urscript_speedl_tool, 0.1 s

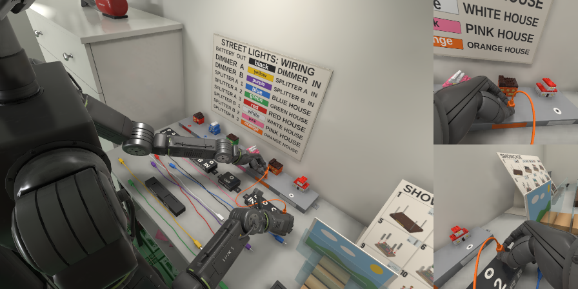R 251 654 472, 33 61 73, 91 0 -41, 0, tips 14 31 104, 14 49 105, 5 38 53, -9 36 47, -19 35 43. L 218 653 661, 62 66 -42, -56 0 -83, 0, tips 14 -32 104, 13 -50 105, 6 -38 53, -9 -36 47, -18 -35 43. Base. Camera 701, 3 62 79, 100 -5 0

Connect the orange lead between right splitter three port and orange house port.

speedl(in_tool([-0.007, 0.004, 0.008, 0.00, 0.00, 0.00]), a=5) # right
rq_move(255) # right
set_thumb([0.000, 0.000, 0.000]) # right
set_index([0.000, 0.000, 0.000]) # right
set_middle([0.000, 0.000, 0.000]) # right
set_ring([0.000, 0.000, 0.000]) # right
set_little([0.000, 0.000, 0.000]) # right
speedl(in_tool([-0.005, 0.000, 0.009, 0.00, 0.00, 0.00]), a=5) # left
rq_move(255) # left
set_thumb([0.000, 0.000, 0.000]) # left
set_index([0.000, 0.000, 0.000]) # left
set_middle([0.000, 0.000, 0.000]) # left
set_ring([0.000, 0.000, 0.000]) # left
set_little([0.000, 0.000, 0.000]) # left
set_base([0.000, 0.000, 0.00])
